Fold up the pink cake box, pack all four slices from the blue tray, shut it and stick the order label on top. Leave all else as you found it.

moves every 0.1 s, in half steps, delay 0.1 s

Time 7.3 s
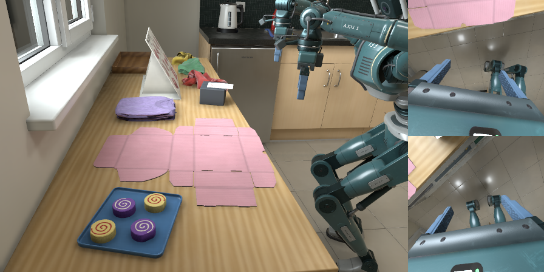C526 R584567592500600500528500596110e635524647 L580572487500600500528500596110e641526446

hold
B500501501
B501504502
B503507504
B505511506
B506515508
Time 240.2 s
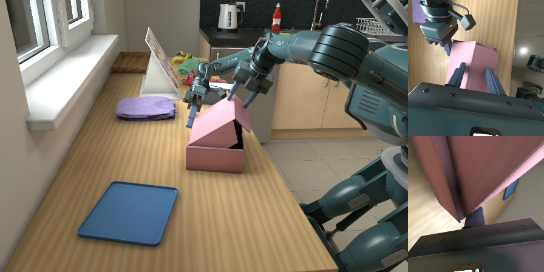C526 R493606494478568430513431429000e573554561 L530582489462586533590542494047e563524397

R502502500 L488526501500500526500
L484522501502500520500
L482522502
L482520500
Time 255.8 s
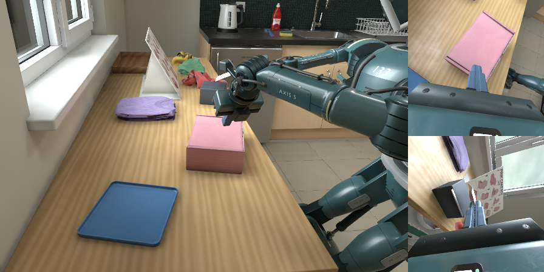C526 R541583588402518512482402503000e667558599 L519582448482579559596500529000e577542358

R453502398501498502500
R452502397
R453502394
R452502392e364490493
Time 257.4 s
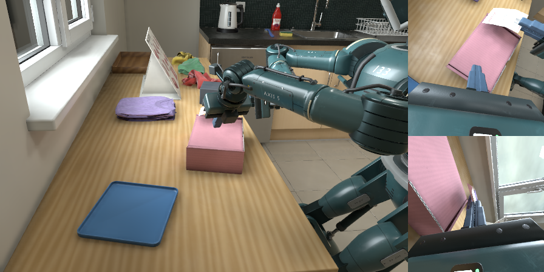C526 R526585491402517509483402502000e571561556 L510587455482579559596500529000e569544368

R511502438 L474516524
R505502466 L485508514
R502500486
hold
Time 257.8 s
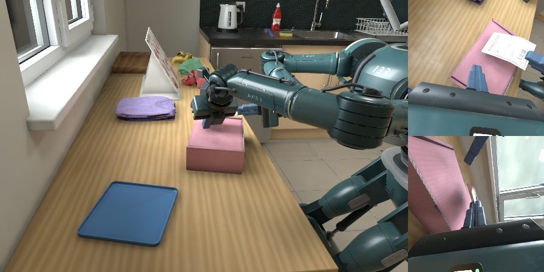C526 R529585479402517508483402502000e568563548 L506590460482579559596500529000e566545372

R500500500
hold
R501506502
R502520504500502500500
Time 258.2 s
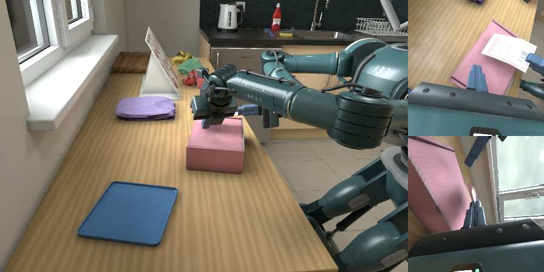C526 R529585479402517508483402502000e568563547 L506590460482579559596500529000e566545372

R500532504 L501504515
R496540502 L505512540
R496540500 L508520563
R496536500 L509524579
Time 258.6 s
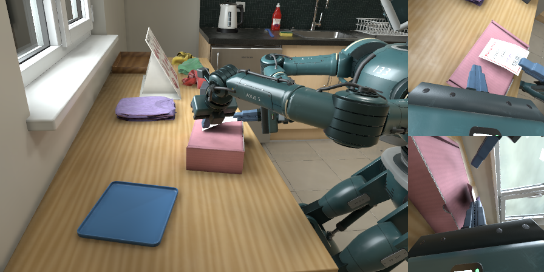C526 R528593479402517509483402502000e569568547 L506591466482579559596500529000e563546377

R497524499 L508528577502500499500e477502552
L508530563e480504548
R500502500 L505526540500500500500e489506531
L504524516e494508514
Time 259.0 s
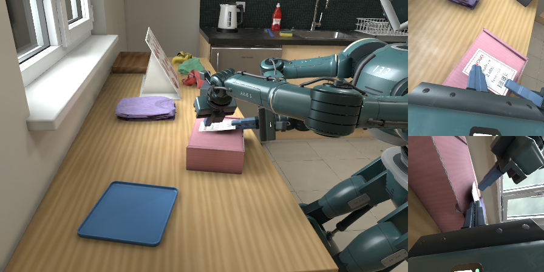C526 R528597479402517509483402502000e569570546 L507597480482579559596500529000e560546385

L501518502
L500514500
hold
hold
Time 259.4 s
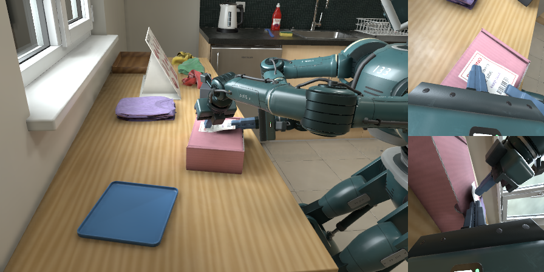C526 R528597479402517509483402502000e569570547 L508599482482578559596501529000e559547387

R502494499500500500514
R502488499
R504490500
R509494500e498494496
